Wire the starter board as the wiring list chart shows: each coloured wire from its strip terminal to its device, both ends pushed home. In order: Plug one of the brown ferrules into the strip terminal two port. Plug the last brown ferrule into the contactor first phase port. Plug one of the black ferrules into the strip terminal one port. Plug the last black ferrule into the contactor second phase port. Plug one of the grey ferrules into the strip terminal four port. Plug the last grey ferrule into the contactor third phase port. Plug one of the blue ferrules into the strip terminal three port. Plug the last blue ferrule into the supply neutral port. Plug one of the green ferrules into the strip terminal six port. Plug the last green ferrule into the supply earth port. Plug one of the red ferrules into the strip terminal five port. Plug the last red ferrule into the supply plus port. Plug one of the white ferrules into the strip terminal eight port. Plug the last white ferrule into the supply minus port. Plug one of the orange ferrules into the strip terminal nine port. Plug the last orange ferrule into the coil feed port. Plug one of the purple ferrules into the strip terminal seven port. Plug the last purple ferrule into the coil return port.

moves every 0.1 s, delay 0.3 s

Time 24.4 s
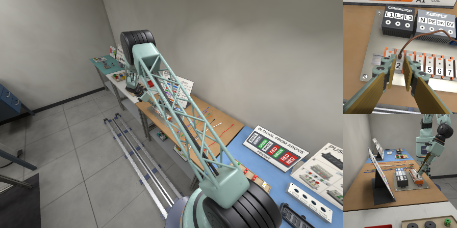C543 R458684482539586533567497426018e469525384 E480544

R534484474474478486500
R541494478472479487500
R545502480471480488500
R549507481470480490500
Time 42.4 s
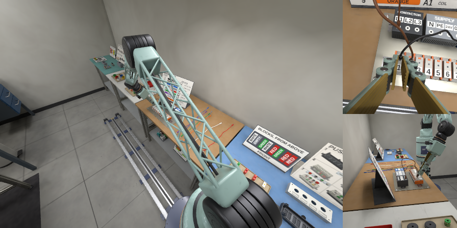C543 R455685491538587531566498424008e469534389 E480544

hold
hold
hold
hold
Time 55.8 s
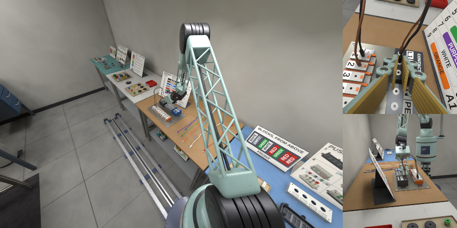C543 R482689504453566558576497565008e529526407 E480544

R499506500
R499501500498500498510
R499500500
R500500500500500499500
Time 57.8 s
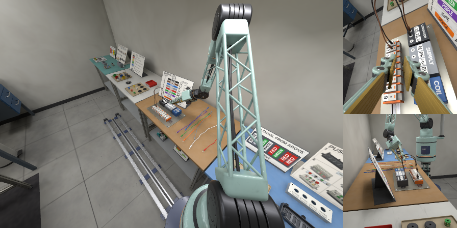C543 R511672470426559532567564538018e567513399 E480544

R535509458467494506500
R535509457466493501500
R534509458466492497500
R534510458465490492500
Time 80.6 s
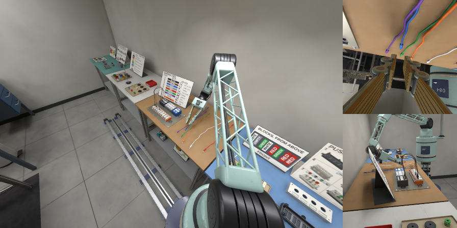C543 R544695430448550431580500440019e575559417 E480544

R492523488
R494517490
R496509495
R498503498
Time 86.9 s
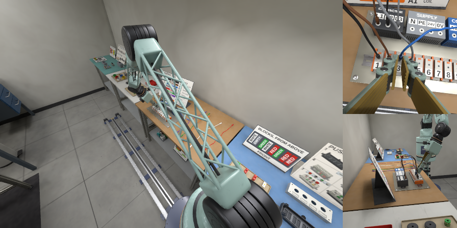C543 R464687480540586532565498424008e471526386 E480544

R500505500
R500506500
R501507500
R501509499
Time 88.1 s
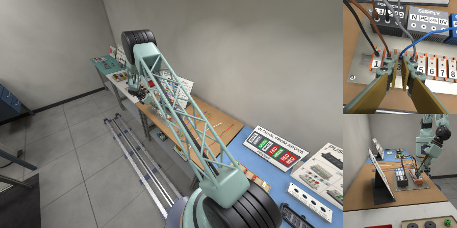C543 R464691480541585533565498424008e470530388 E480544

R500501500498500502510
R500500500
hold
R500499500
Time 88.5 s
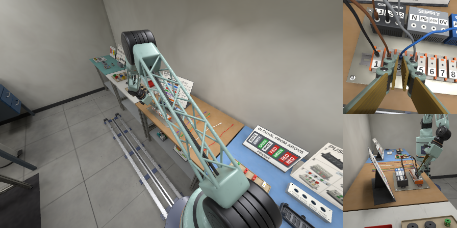C543 R464691480541585533565498424008e470529387 E480544

R500498500
R498493498
R494487495
R489475491
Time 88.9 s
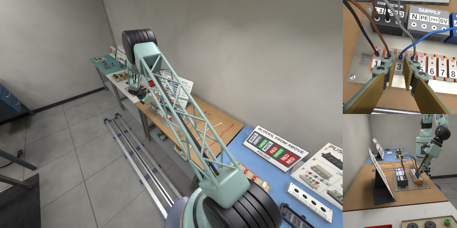C543 R464691480540586532565498424018e471529387 E480544

R486467488
R485461484498498498500
R489460481496496497500
R498463476492490494500
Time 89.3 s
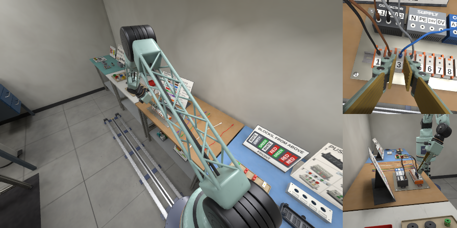C543 R461684478539586533565499424018e470521382 E480544

R510468471487484490500
R521474468481478486500
R530480469477475484500
R539490477475475485500
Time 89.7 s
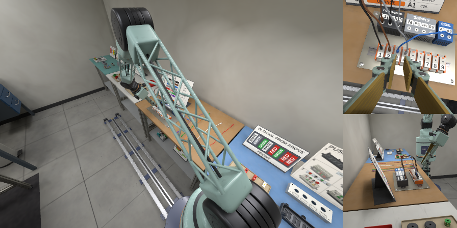C543 R459666467541586531576487436018e470508374 E480544

R546501485474476486500
R552510493472477487500
R554513497472479488500
R555515500472479490500
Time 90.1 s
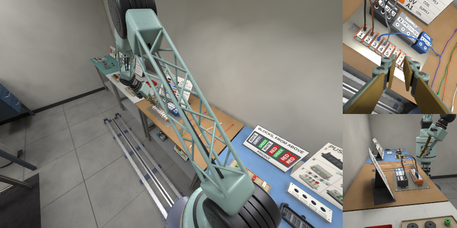C543 R474661457549585520587456477018e476502372 E480544

R555517499471480492500
R555516499471480494500
R555516499471480496500
R554515499471481498500
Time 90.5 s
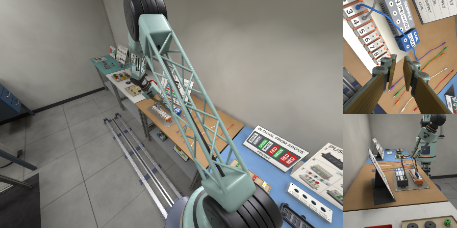C543 R494666456555583505581445520018e485509383 E480544

R554515499471481501500
R553516499472481503500
R553518499473482504500
R547522499476485505500
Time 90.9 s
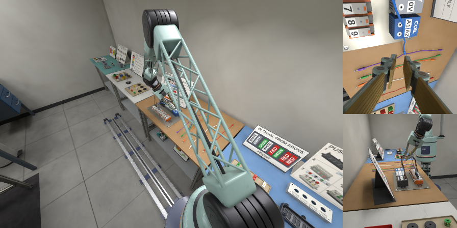C543 R516672455559580487567461563018e497518394 E480544

R535528498483489504500
R523531498490493502500
R511527498
R504519499500499500500
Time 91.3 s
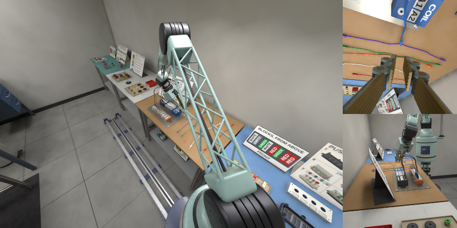C543 R538682454557576470550497587018e510529404 E480544

R500507499
hold
R500501500
hold
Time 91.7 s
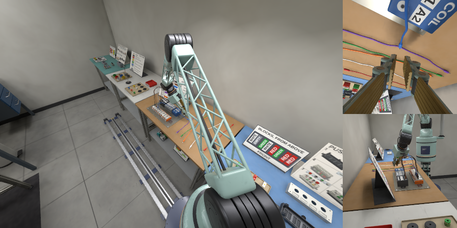C543 R542690454557576468548500588018e511536408 E480544

R500502500
R501509499
R502517498499500499500
R504524497499500498500
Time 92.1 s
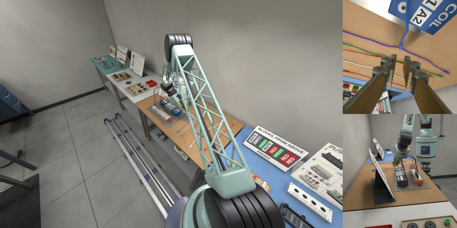C543 R542691454557576469548500588018e511535407 E480544

R503524497
R502517497
R501510499500499500500
hold
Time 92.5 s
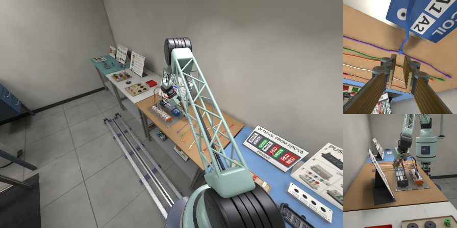C543 R543698453559574468548500588018e510543410 E480544

hold
hold
R500500499500500500482
hold
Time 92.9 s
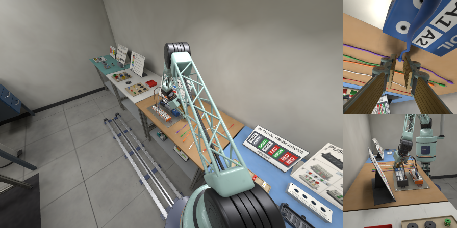C543 R543702452559574468547500588018e510545411 E480544

hold
hold
hold
hold
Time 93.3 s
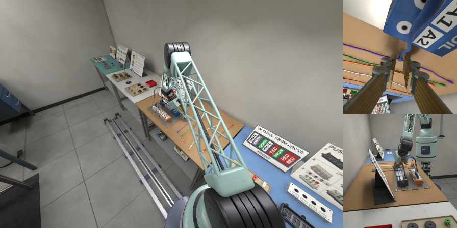C543 R543702452559574468547500588015e510545411 E480544

hold
hold
R501494500
R502487500500501501500
R499477501501502506500
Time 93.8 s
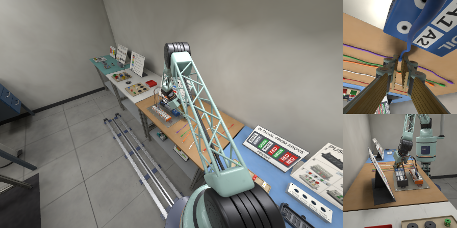C543 R543702452559574468547500588008e510545411 E480544

R495470504502505512500
R485467509504509523500
R477469515506511532500
R472470520509512536500
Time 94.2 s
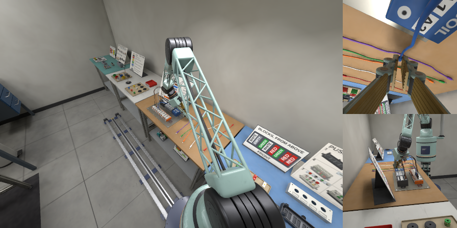C543 R543694453553579469549502587008e514535408 E480544

R471473521512512535500
R472475521513511532500
R472475521514510528500
R473475521515510525500
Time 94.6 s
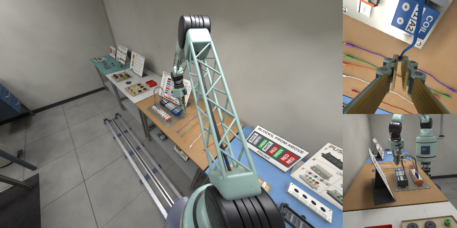C543 R531682460512596475558514581008e531515400 E480544

R473475521516510522500
R474475521517509517500
R474475521517509514500
R474476520516509510500
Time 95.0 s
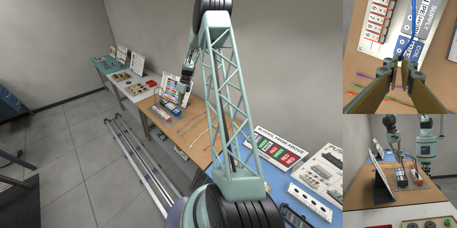C543 R518670469475597500564517575008e541501393 E480544

R475478520515508507500
R475480519515508504500
R475491521513507501500
R474505523511506500500
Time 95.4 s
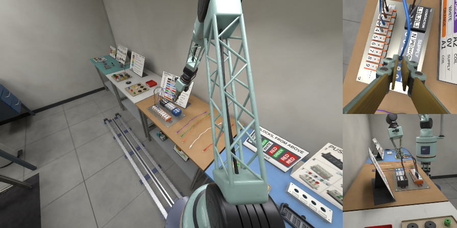C543 R509662477466592521570510571008e541492385 E480544

R476526523507504499500
R480542521
R485545518
R489540514
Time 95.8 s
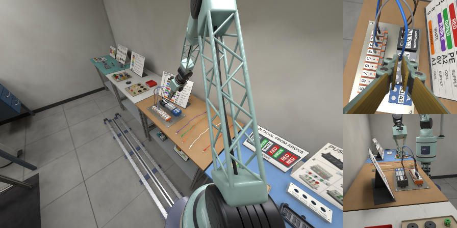C543 R498664485468588536575500566008e533494386 E480544

R494526507
R498516504
R500507501
hold
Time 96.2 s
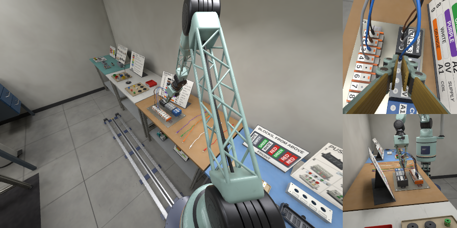C543 R494680491468587537575500566008e529507395 E480544

R500501500
hold
hold
hold
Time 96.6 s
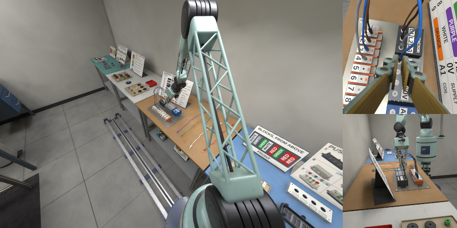C543 R494681491468587538576499566008e529508396 E480544

hold
R500501500501500500500
R500503500502500499500
R500505500503501499500
R500506499
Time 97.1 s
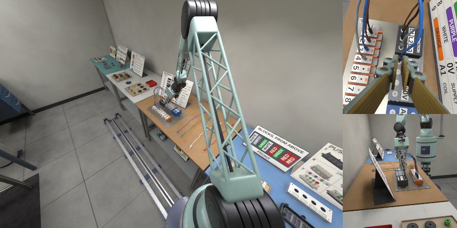C543 R494682491468587538575499566008e529509396 E480544

R500506499501500499500
R500506500
R500506500
R500505500
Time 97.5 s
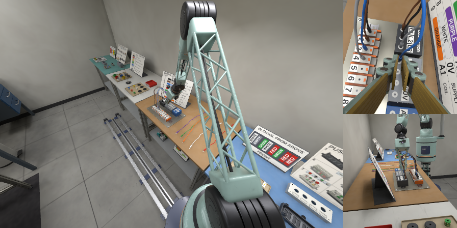C543 R494684491469586540576496565008e528510397 E480544

R500507500
R500508500
R500509500
R501509499
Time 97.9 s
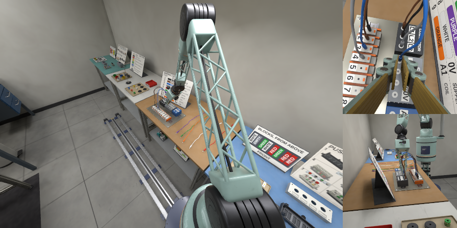C543 R494686491469586541576496565008e528511398 E480544

R501511499
R501513499
R500514499
hold
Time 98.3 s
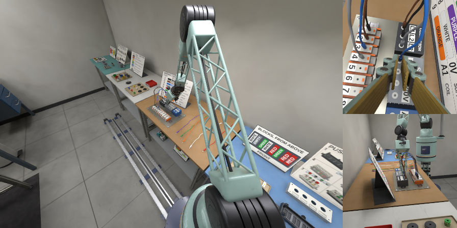C543 R494687491469586541576496565008e528512399 E480544

hold
R500505499
R500500500498500499510
hold
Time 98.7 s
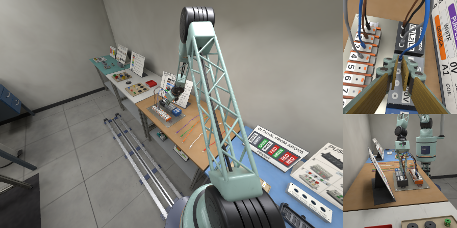C543 R494688491468585541576496565008e528513399 E480544

hold
R500500500
hold
hold
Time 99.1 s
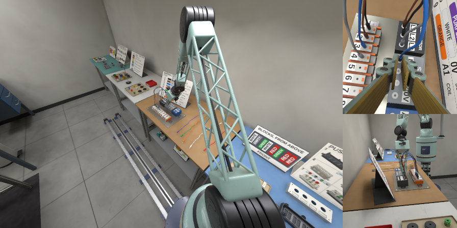C543 R494688491469586539575497566017e528513399 E480544

R501499500
R502494498
R504487494
R509477488498502502500
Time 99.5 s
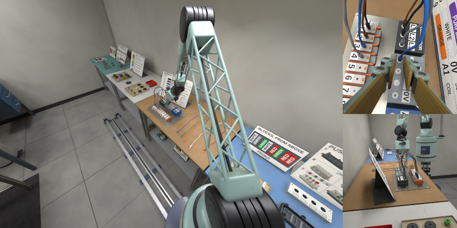C543 R494687491469586540576497565018e528512399 E480544

R515470482496505506500
R522470475491510512500
R525474470487513517500
R527483467482515519500
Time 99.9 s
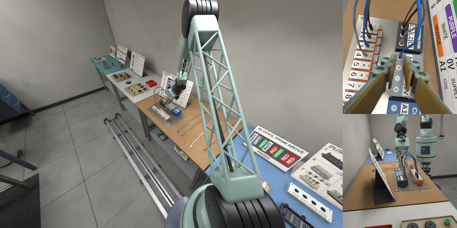C543 R498677485467586539579503561018e532504394 E480544

R526490464479515520500
R523497463476515519500
R521504461473514518500
R520509459471513517500
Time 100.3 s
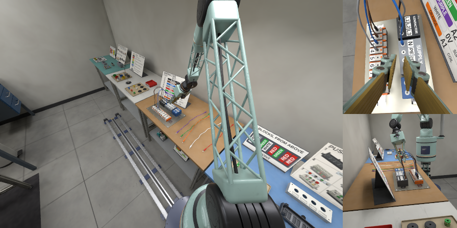C543 R508670473454584530586532541018e547497389 E480544

R520511458469513515500
R520510457467512513500
R520511457465510510500
R521512457464509508500
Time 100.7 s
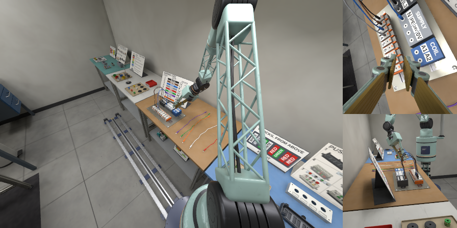C543 R516673457440579511580560504018e561502392 E480544

R521512455462508505500
R521511455460507501500
R521511456459505497500
R521513455460503494500
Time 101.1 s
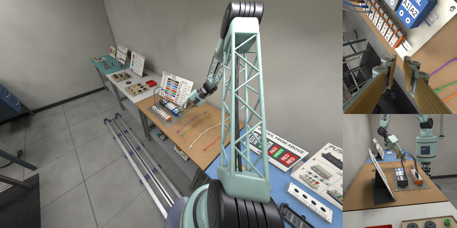C543 R524677438431570485570560461018e573513398 E480544

R520516457462500491500
R516519462466498490500
R509525472475497491500
R504529481484497494500
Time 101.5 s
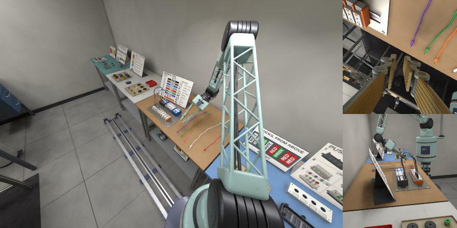C543 R533682420433558455568525431018e578528405 E480544

R501525489492498496500
R499518495
R499508498
hold
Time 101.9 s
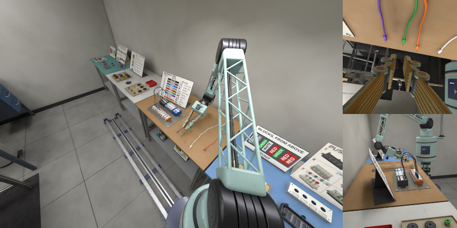C543 R535692411439550439571500429018e577544412 E480544

hold
R496507496
R493516493500500500500
R490522490
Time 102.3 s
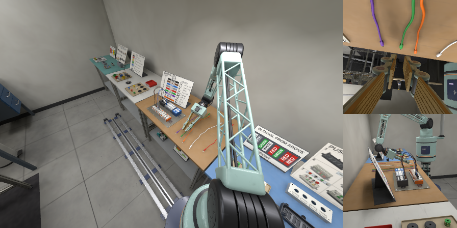C543 R535694411439551439571500430018e577545413 E480544

R491522490
R493516492
R496510495
R498504498
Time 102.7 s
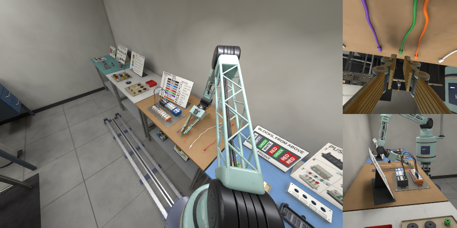C543 R531703407439550438571499430018e575551415 E480544

hold
hold
R500500500500500500482
hold
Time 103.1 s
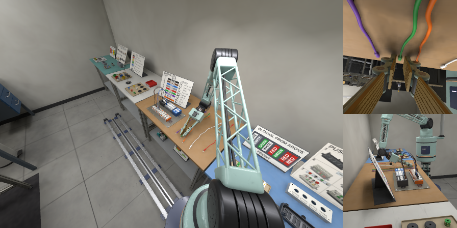C543 R530705406439550439571500430018e574552415 E480544

hold
hold
hold
hold
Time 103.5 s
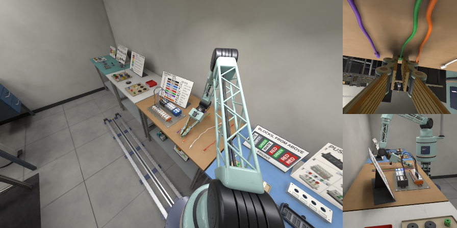C543 R530705406439550438571500430008e574553415 E480544

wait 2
R499493499
R498486498
R496474492499499498500
R494466485498496494500
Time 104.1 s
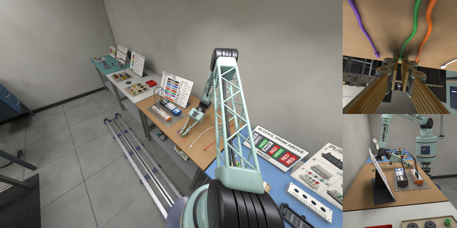C543 R530704406439550438571500430008e574552415 E480544

R491460474496492488500
R489458463495488482500
R487457455495485477500
R487457452497483475500
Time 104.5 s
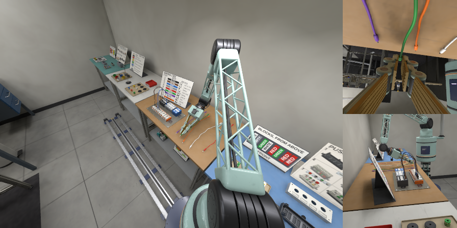C543 R528691400446554436573492432008e567536410 E480544

R487459453499482475500
R488461455501482477500
R487465462503482479500
R487469469506483480500
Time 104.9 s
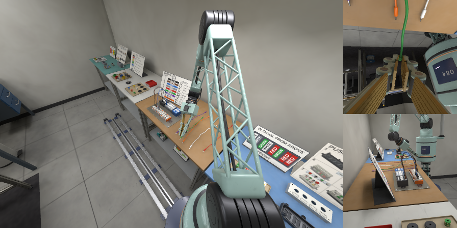C543 R522672378484566427578463449008e542509398 E480544

R486476484509485481500
R483486507514486482500
R479497532517488484500
R476506550520490486500
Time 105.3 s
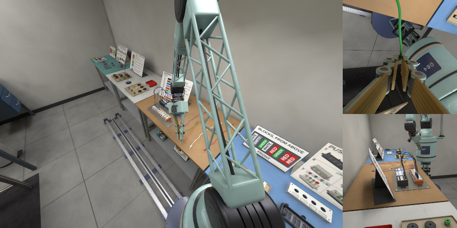C543 R516660368518574436575447460008e516490380 E480544

R476511560523492489500
R475512563525494492500
R475512563525495494500
R475512563525497495500
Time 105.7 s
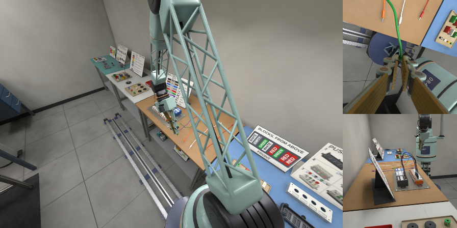C543 R508662385538582457570444455008e498488371 E480544

R475512563525498497500
R475511563525498499500
R474511563524499501500
R474512563524499502500
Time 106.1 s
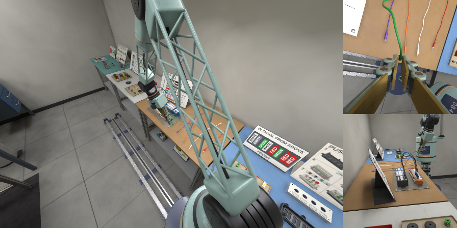C543 R498666411546587485567454441008e488492370 E480544

R475512563523500503500
R475512562522500505500
R476513560521501506500
R478516555518500506500
